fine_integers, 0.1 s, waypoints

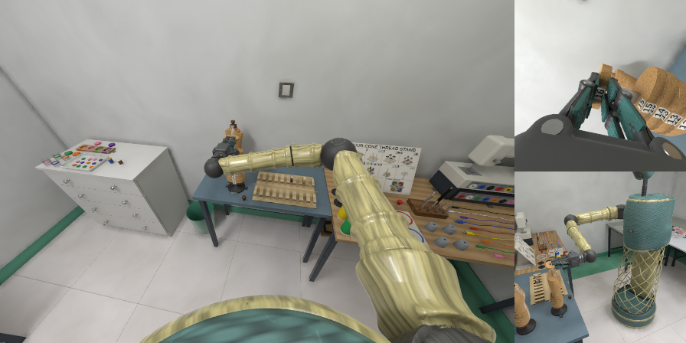R 941 -17 364, 94 -34 0, 0 0 -100, 15. Base. Head -10 40. Camera 134 -16 823, 75 -14 -64, -18 -98 0
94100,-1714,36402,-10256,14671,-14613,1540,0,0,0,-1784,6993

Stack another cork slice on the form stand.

94100,-1714,35602,-10258,14669,-14616,0,0,3,-5,-1683,6931
